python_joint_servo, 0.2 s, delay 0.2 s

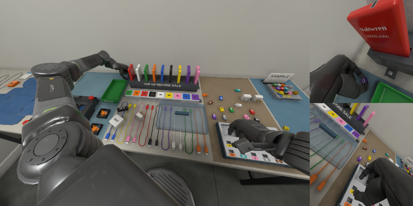R joints 98 47 -95 136 55 -69 67, 389 -78 88, 0 0 -100, 87 50 0, 16, tips 15 25 124, 15 69 125, 6 43 74, -10 40 66, -21 39 60. L joints 96 79 -107 56 127 -45 -46, 487 651 16, 0 0 -100, -99 13 0, 3, tips 15 -34 124, 16 -61 125, 7 -44 70, -10 -40 62, -21 -40 56. Torso joints 220. Base. Head 37 46. Camera 111 51 501, 47 42 -78, 60 -80 -7
right.servo_j([1.715, 0.812, -1.653, 2.372, 0.957, -1.210, 1.161])
right.gripper.move(0.016)
right.move_thumb(0.015, 0.025, 0.124)
right.move_index(0.015, 0.069, 0.125)
right.move_middle(0.006, 0.043, 0.074)
right.move_ring(-0.010, 0.040, 0.066)
right.move_little(-0.021, 0.039, 0.060)
left.servo_j([1.668, 1.371, -1.874, 0.973, 2.212, -0.793, -0.796])
left.gripper.move(0.003)
left.move_thumb(0.015, -0.034, 0.124)
left.move_index(0.016, -0.061, 0.125)
left.move_middle(0.007, -0.044, 0.070)
left.move_ring(-0.010, -0.040, 0.062)
left.move_little(-0.021, -0.040, 0.056)
torso.move(0.220)
base.move(0.000, 0.000, 0.000)
head.move(0.650, 0.799)

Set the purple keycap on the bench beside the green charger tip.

right.servo_j([1.715, 0.825, -1.652, 2.360, 0.964, -1.202, 1.145])
right.gripper.move(0.010)
right.move_thumb(0.015, 0.029, 0.124)
right.move_index(0.014, 0.065, 0.125)
right.move_little(-0.022, 0.039, 0.059)
left.gripper.move(0.000)
left.move_thumb(0.016, -0.039, 0.123)
left.move_index(0.016, -0.056, 0.124)
left.move_middle(0.007, -0.044, 0.067)
left.move_ring(-0.010, -0.041, 0.060)
left.move_little(-0.021, -0.040, 0.055)
